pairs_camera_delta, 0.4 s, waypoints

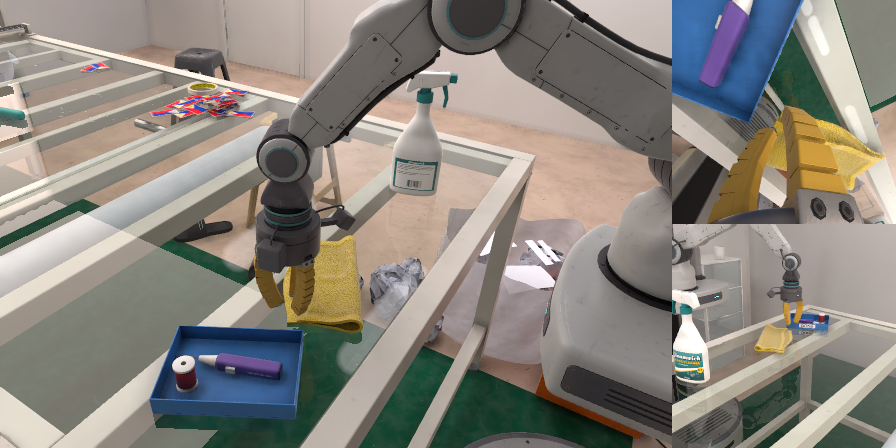R -69 115 768, -4 84 54, -66 -43 62, 20. Camera 1338, 3 -84 -54

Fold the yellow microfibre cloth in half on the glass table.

position x=-4 y=-77 z=-11 rotation rx=+0.1 ry=+0.0 rz=+0.0 grip=+39
